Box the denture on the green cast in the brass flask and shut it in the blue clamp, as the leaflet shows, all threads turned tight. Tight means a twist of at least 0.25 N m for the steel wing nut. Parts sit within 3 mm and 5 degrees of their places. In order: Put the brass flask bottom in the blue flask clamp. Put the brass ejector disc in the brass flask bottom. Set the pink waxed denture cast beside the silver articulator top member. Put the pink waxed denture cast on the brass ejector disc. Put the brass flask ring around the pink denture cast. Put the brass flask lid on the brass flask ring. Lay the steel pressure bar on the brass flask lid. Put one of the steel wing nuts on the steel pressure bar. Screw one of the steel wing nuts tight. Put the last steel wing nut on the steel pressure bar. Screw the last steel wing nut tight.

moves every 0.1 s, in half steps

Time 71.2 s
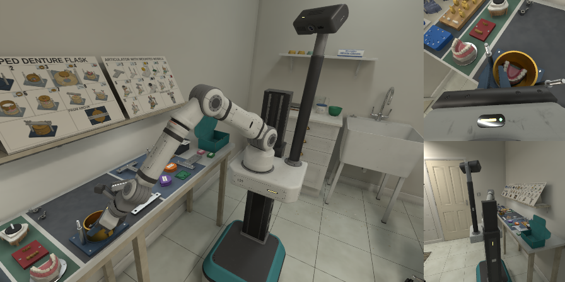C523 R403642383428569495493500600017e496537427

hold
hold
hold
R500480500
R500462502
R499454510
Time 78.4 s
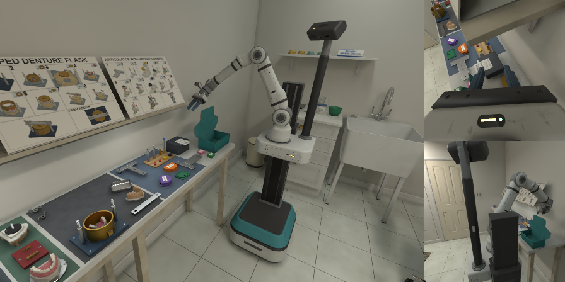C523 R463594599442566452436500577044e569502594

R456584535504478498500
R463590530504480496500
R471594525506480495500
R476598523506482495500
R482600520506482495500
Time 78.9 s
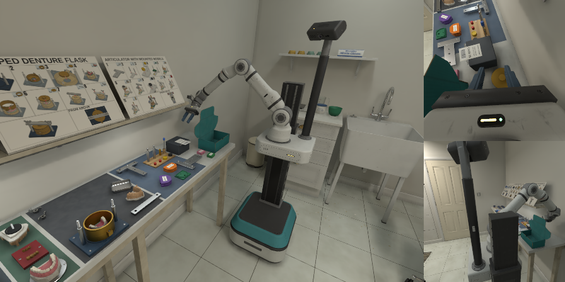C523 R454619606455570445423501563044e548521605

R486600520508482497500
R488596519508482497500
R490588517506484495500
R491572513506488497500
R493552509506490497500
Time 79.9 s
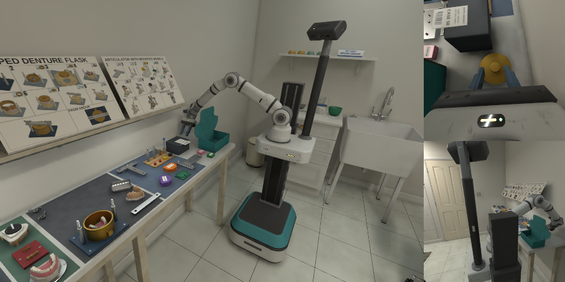C523 R451645611467576443413500550044e534542612

R485522475
R485528475
R490524483
R497524492
R498520496
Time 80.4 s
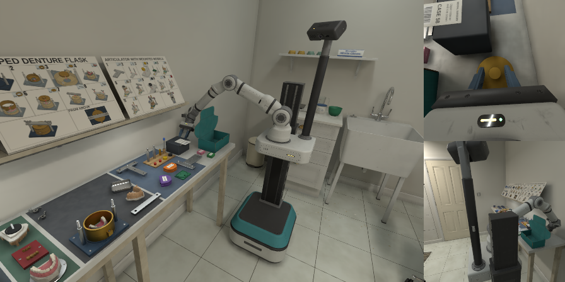C523 R448652606467575443413500550044e531547610

R500512498500500502500
R500504500
hold
R500500500500500500460
R500500500500500500460
R500498500500500500460
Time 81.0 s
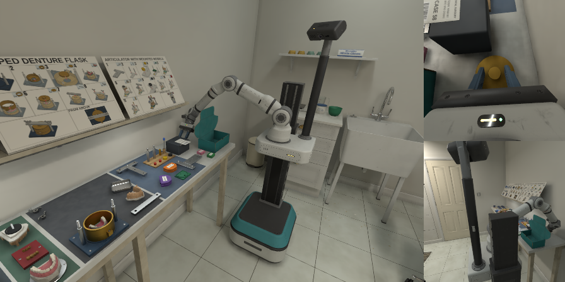C523 R448653606466575443413499550044e531548611

hold
R500500500500500500464
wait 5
R500502500
hold
hold
R500482500
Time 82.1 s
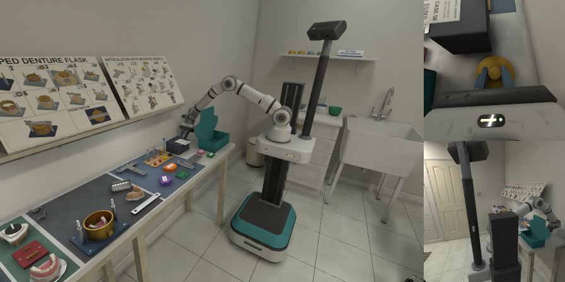C523 R448653606466575443413499550029e531548611

R500462502500502500500
R502444504
R507434505500502500500
R507422509498504500500
R511410509498506500500
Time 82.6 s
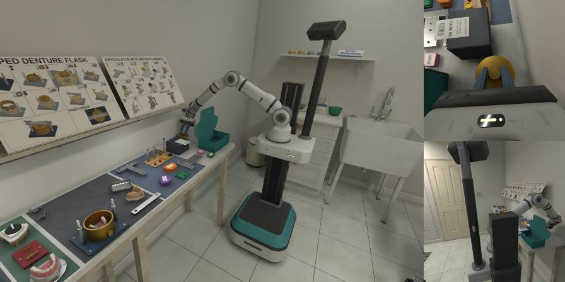C523 R449639607465575444414499552029e536538609

R519398508500508500500
R523390506500508500500
R526388503498506500500
R532390501498506498500
R538394496500508498500
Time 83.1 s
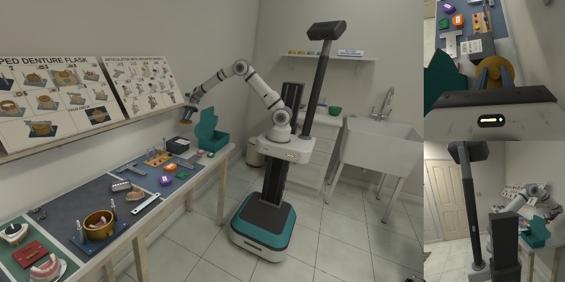C523 R455611608462575446418500558029e549520605

R541394492500508500500
R547398485500506500500
R552402480500506500500
R557408470
R562414459500502500500
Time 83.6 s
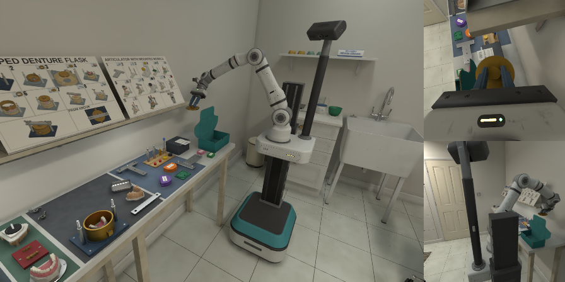C523 R469585603459576449422500563029e568503596

R565424447500502500500
R564434437
R561446429
R557458429
R546470439498498500500
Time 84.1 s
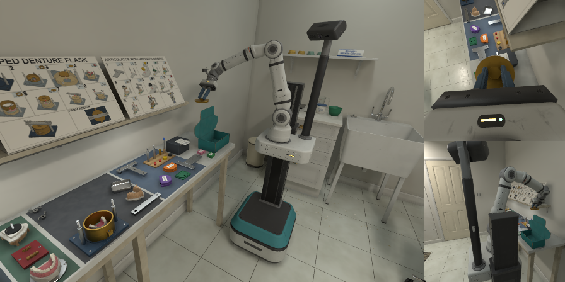C523 R485570586459576450423500564029e590492584

R531478454
R516488476
hold
hold
hold
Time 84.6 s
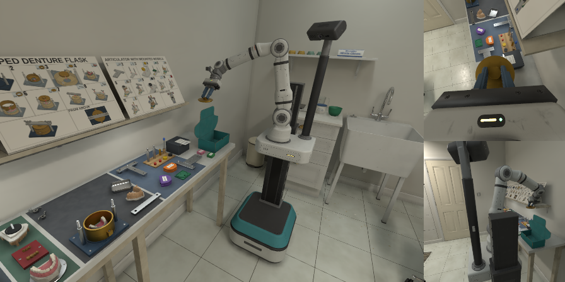C523 R489567580459576449422500563029e595491581

B501500500
B505500500
B510500500
B515500500
B520500500
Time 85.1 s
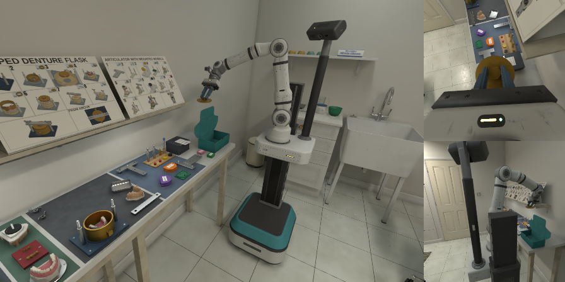C523 R487567577459576449422500563029e593491577

B526500500
B531500500
B535500499
B539500499
B543500499
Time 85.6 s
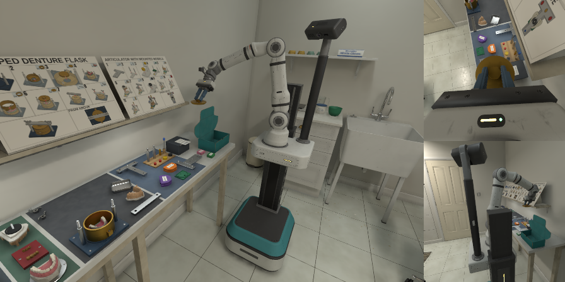C523 R479567562459576449422500563029e584491562

B546500499
B550500499
B553500499
B554500498
B555500498
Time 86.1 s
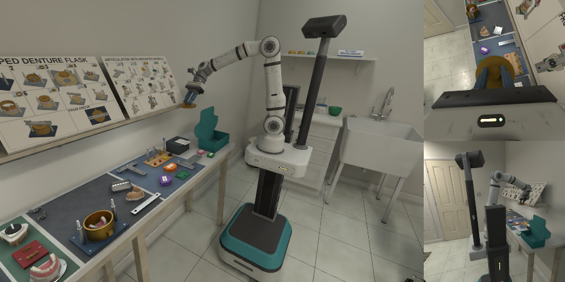C523 R465567538459576449422500563029e571491538

B557500498
B558499498
B558499498
B557499498
B556499498
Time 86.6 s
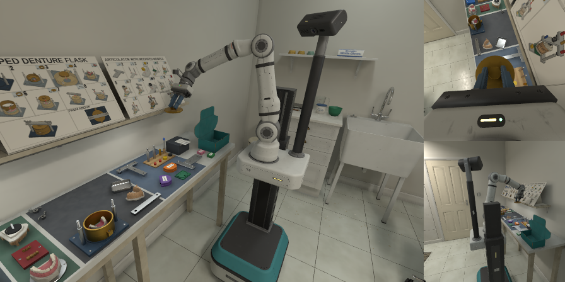C523 R449567511459576449422500563029e555491512

B554499498
B552499498
B550499499
B548499500
B544499500
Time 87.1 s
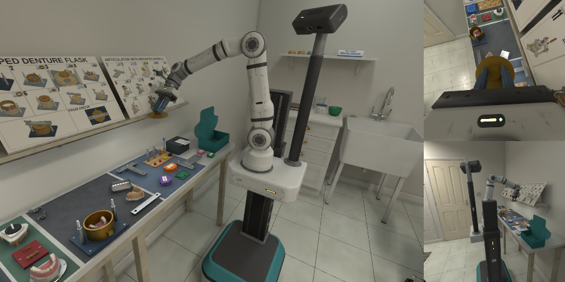C523 R435567487459576449423500563029e541491487

B540499500
B536499501
B531499502
B526499503
B522499503
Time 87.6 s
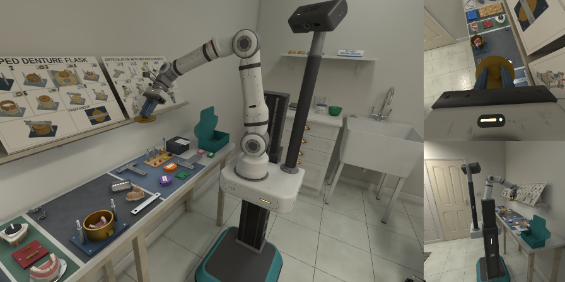C523 R426567472459576449423500564029e532491472

B517499503
B511499503
B506499503
hold
hold
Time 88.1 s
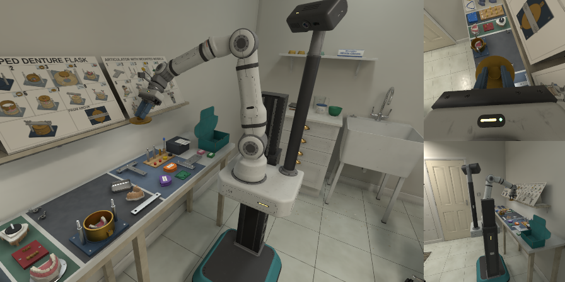C523 R423567467459576449423500564029e529491467

hold
B500500500
R502504500e502506500
R502514500e502518500
R500526502e502530500
R500534502e500538500
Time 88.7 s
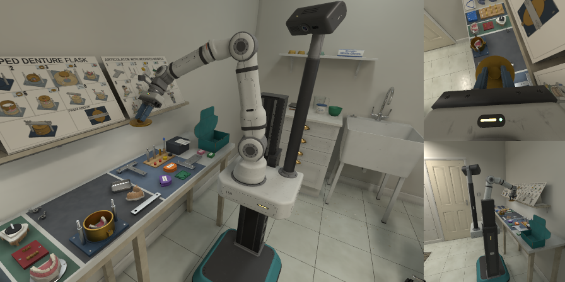C523 R423571467458576449423500564029e529495467

R502544500e498542500
R502548500e498542500
R502542500e500542500
R500538502e500542500
R500538502e502542500
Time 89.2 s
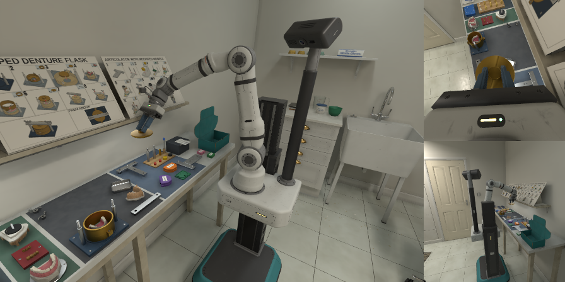C523 R423584467459576449423501564029e528506467

R500538500e502542500
R502536500e504542500
R502538500e502542500
R502536502e502542500
R500538502e502542500
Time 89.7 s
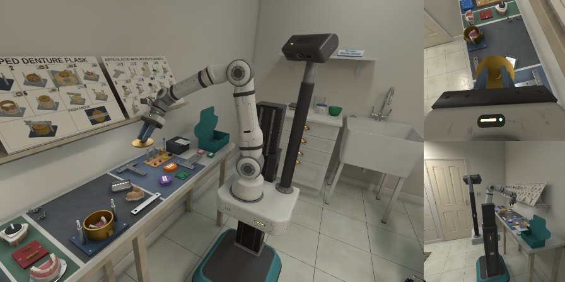C523 R423596467459576449423501564029e528518467

R502536502e502542500
R502538500e502542500
R502538500e502542500
R500538500e500542500
R500536500e502542500
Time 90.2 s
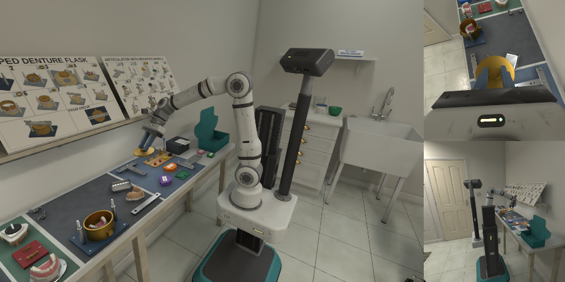C523 R423607467459576449423500564029e528529467

R502530500e504542500
R502520502e506536497
R502508502
hold
R500498500
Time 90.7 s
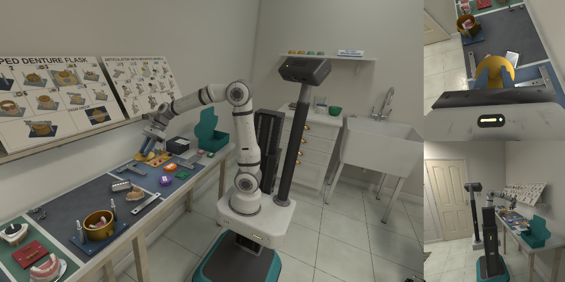C523 R423612468458576449423500564029e529536467

hold
hold
R502496496
R500498478500498500500
R497498454500496500500
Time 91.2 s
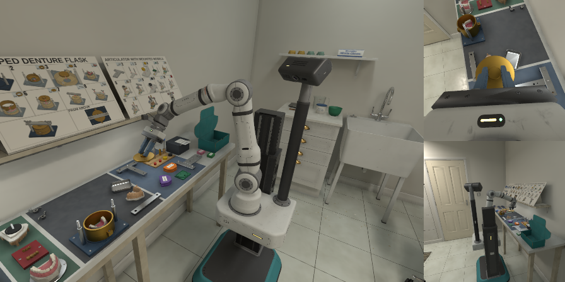C523 R423612465459576449423501563029e529536467

R496498428500494502500
R496498408500492502500
R497500398500490500500
R497500394498490500500
R496498392498490500500
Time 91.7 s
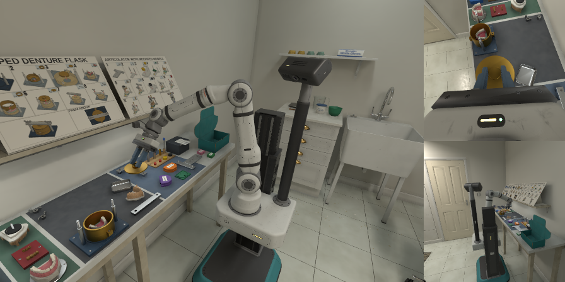C523 R421614441463576446418500557029e529536462

R498498392500492500500
R498498392500492500500
R498498392498490502500
R498502392498492502500
R499506394498494500500
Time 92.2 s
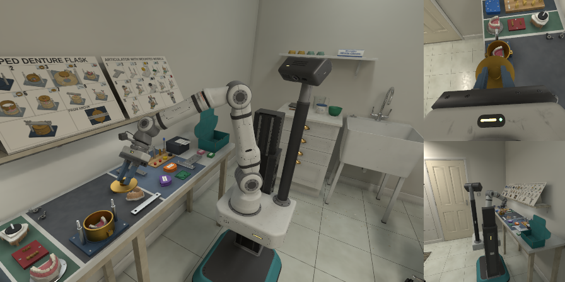C523 R420615411467576444414500551029e525537456

R495516396498494500500
R487528403498494500500
R477546422500498500500
R470558445
R469558475498504500500
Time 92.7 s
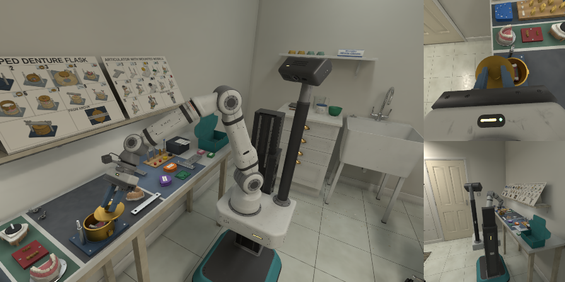C523 R416625387469576443412500548029e513541448

R474544497
R485522506500502502500
hold
hold
hold
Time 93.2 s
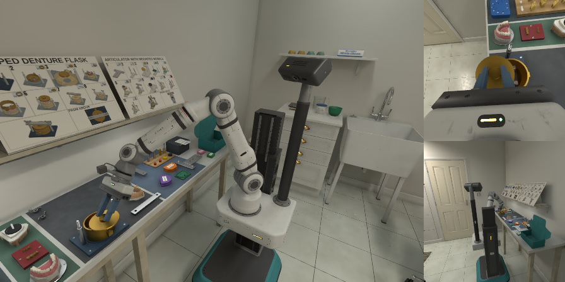C523 R412632387467575443413500549029e508543446

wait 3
R502494502
hold
hold
R500496502
hold
R491496507
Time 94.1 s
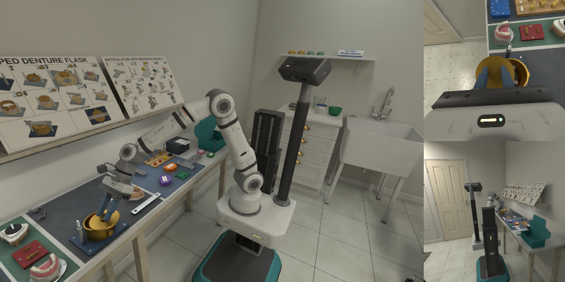C523 R412632387467575443413500549029e508543446

R476498517
R462502524
R460504524
R470508517
R483510512
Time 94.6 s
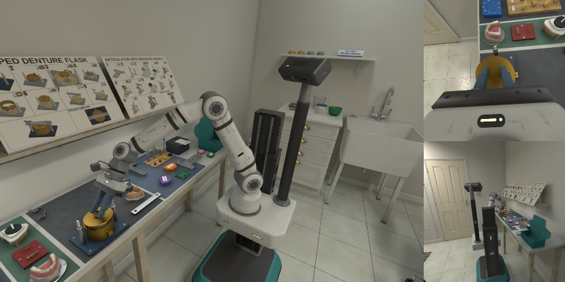C523 R403634392468575443413500549029e502546447

R494514505
R500514502
R502512502
hold
hold
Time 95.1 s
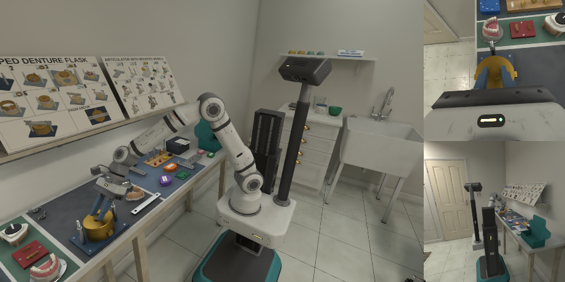C523 R403637393467575443413499549029e500547447

hold
R500502500500500498510
R500502500500500498509
hold
hold
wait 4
